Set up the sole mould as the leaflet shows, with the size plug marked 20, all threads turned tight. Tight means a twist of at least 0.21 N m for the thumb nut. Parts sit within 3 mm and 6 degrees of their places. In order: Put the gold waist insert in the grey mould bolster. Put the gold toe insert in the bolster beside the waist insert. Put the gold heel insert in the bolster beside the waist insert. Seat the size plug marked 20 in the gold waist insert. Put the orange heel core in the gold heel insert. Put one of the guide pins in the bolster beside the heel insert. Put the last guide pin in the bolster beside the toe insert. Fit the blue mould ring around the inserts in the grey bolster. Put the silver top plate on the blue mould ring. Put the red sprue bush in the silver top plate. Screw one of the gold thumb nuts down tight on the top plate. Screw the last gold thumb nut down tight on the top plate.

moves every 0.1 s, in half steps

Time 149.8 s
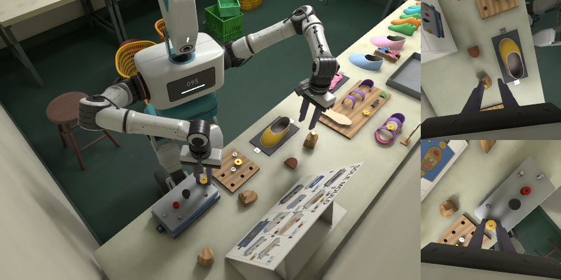C551 R484718379500600500404500527029e410639388 L583705434501600500443500582040e582640509

R499500502500616500500
R499500502500616500500
R499500502500606500510
R499500502500568500508
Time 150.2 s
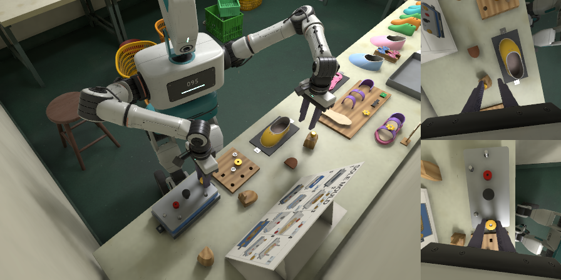C551 R484718379500600500447500585029e412634392 L583705434501600500443500582040e582640509

R499500502500518500500
R500500500500456500500e500504496
R501500498500408500500
R501500498500390500500
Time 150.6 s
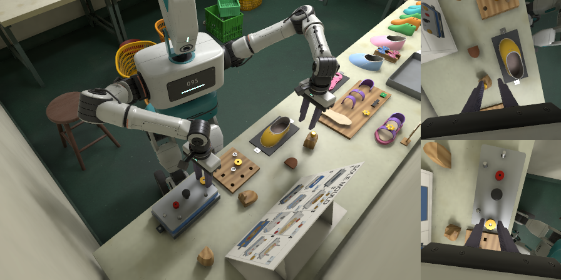C551 R484719379500600500421500562037e412635391 L583705434501600500443500582040e582639509

R501500498500386500500
R500500500500384500500
R500500500500386500500
R500500500500386500500e495520490
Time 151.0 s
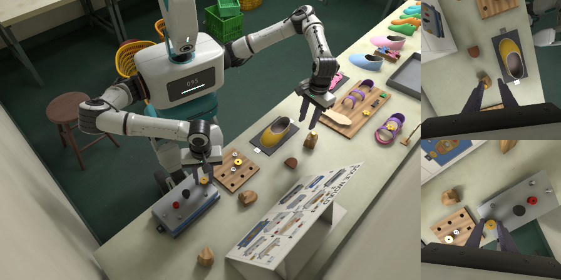C551 R484718379500600500400500491037e410641387 L583705434501600500443500582040e582639509

R500500500500386500500
R500500500500386500500
R500500500501386498500
R500500500501384498500e497518492
